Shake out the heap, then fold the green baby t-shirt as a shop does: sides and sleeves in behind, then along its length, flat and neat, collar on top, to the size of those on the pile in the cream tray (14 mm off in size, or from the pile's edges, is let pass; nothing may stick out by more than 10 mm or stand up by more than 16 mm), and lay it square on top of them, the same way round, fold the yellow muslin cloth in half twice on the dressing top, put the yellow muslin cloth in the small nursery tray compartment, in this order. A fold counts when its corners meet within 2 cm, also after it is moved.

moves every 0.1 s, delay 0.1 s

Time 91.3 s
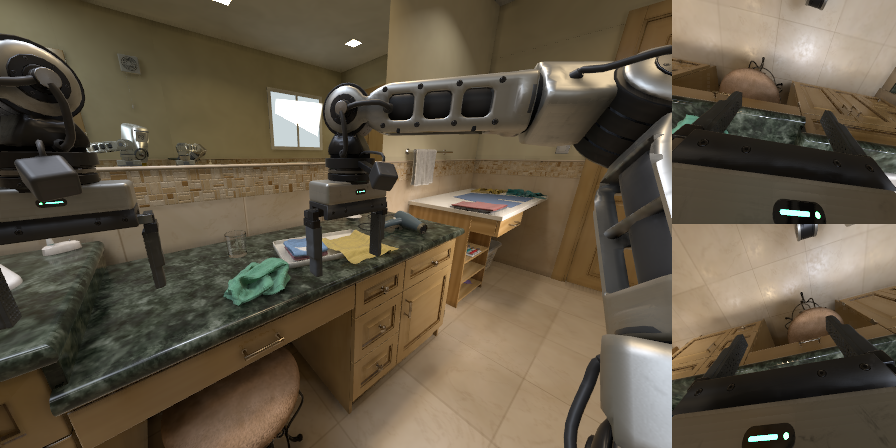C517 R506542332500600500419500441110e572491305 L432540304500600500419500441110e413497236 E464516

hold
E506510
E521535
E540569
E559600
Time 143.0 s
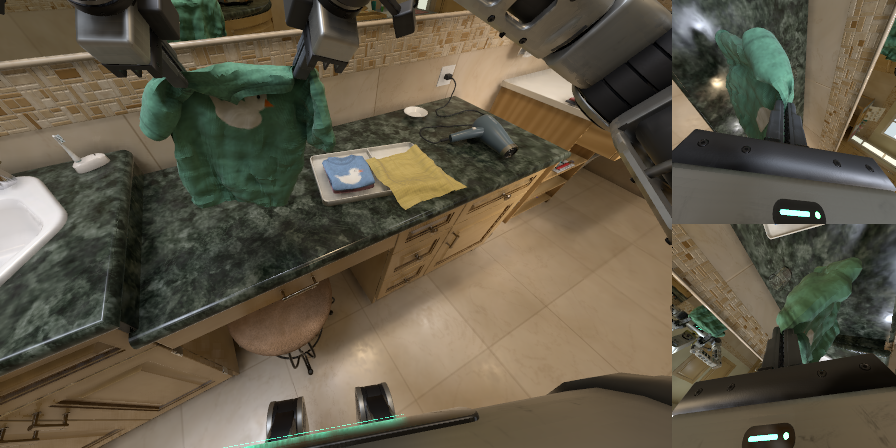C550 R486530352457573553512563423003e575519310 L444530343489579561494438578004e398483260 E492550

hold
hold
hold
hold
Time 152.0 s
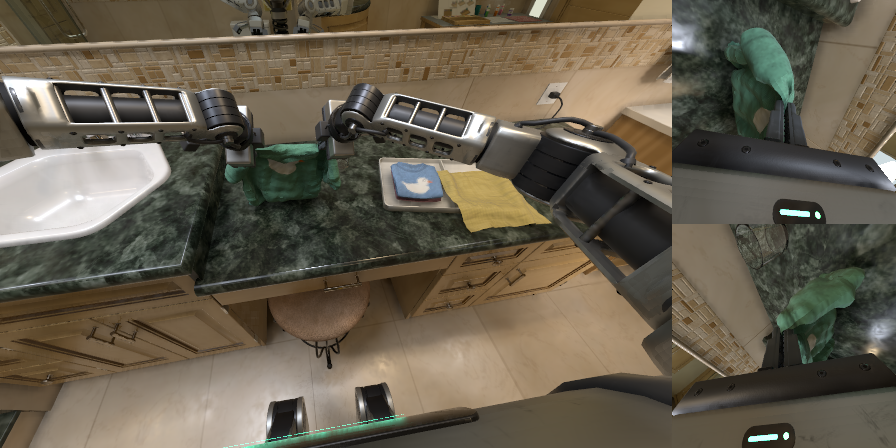C550 R492583379463570561511569428003e574545308 L449583372489573567496432574004e407521287 E492550

R506523476494500498500 L503524475493499499500e492515496
R506523477494499498500e509506496 L503522476493499499500e493514497
R506522478494499498500e508504496 L503522477493500499500e494510497
R505521478494499498500 L503521477494500499500
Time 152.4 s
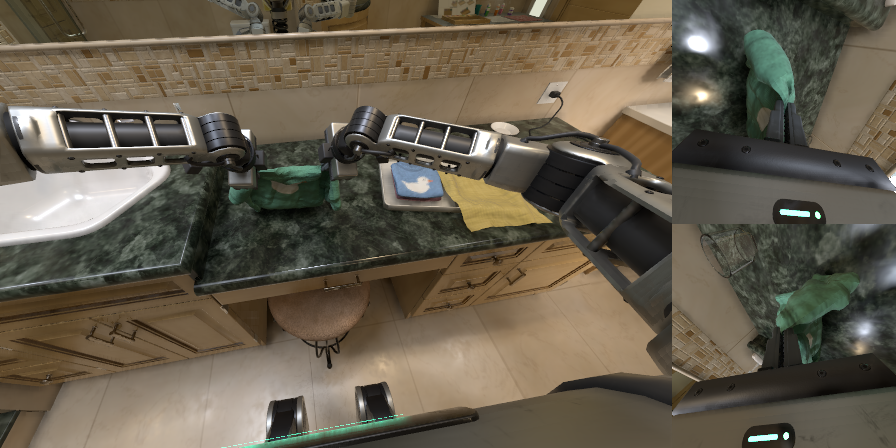C550 R494592370464575555513562423003e578548306 L451592362490579560495439579004e404526285 E492550

R505523477493500498500 L502523477494499499500e496513497
R505522478493500498500 L502522477493499499500e496517497
R505522478493499498500 L503522477493500499500e495514496
R506521478494499498500 L503521477493500499500
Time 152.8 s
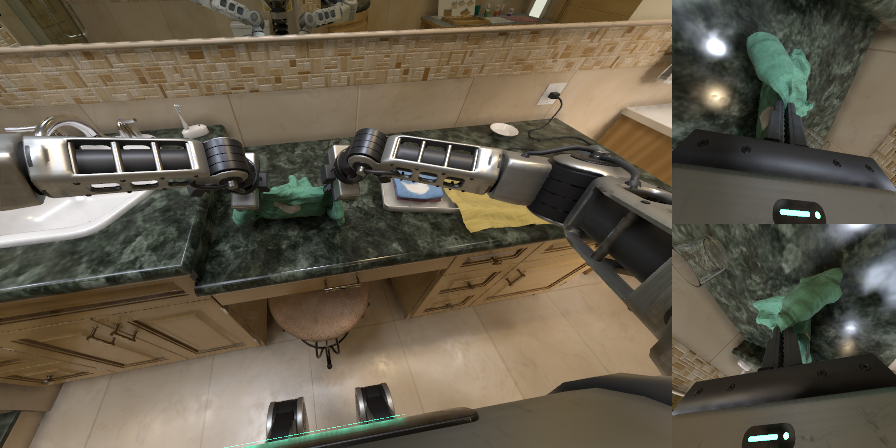C550 R495601360465581547515555418003e580551305 L453601353491584553494447584003e402531284 E492550

R506520478494500498500 L503520477493499499500
R505519478493500498500 L502519478493499499500
R505518479493499498500 L502519478493500499500
R505517479493499498500 L502517478493500499500
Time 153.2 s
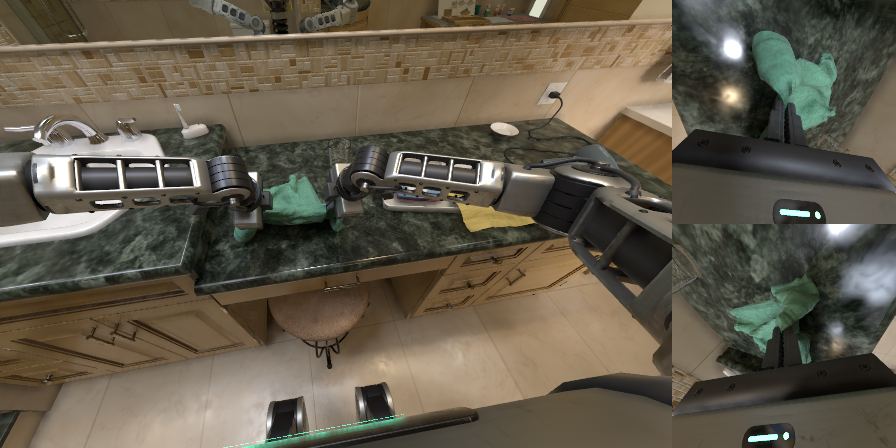C550 R497608351466585539517547413003e582554303 L454609344493589545493455589003e401535283 E492550

R505515480494500498500 L503515478493500499500
R505513480494500498500e504500498 L503513479493500500500
R505511480494499499500 L503511479493500500500
R505510480493499499500 L503510479493500499500
